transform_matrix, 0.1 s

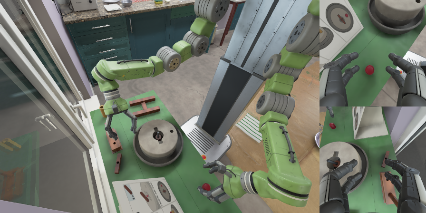R 656 -104 138, 19 58 -79, 95 -32 0, 63, tips 18 -43 147, 18 36 147, -18 38 147, -18 -36 147. L 512 238 71, 26 -53 -81, -90 -44 0, 70, tips 18 44 147, 18 -42 147, -18 -41 147, -18 42 147. Base. Camera 749 223 672, -43 -48 -76, -76 65 1
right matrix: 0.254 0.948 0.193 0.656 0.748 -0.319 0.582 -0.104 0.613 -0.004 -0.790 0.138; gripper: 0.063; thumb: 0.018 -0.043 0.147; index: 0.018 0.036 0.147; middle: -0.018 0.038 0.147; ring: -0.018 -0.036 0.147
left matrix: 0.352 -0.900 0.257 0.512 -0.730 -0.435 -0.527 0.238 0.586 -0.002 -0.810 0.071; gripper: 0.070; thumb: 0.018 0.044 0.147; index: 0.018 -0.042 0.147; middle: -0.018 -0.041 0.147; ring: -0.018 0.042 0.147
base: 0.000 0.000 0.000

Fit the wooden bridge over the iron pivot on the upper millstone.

right matrix: 0.360 0.882 0.304 0.690 0.683 -0.471 0.558 -0.092 0.635 0.007 -0.772 0.133; gripper: 0.056; thumb: 0.018 -0.038 0.147; index: 0.018 0.035 0.147; middle: -0.018 0.037 0.147; ring: -0.018 -0.035 0.147
left matrix: 0.390 -0.876 0.283 0.512 -0.710 -0.482 -0.513 0.260 0.586 -0.001 -0.810 0.064; gripper: 0.072; thumb: 0.018 0.043 0.147; index: 0.018 -0.043 0.147; middle: -0.018 -0.043 0.147; ring: -0.018 0.043 0.147
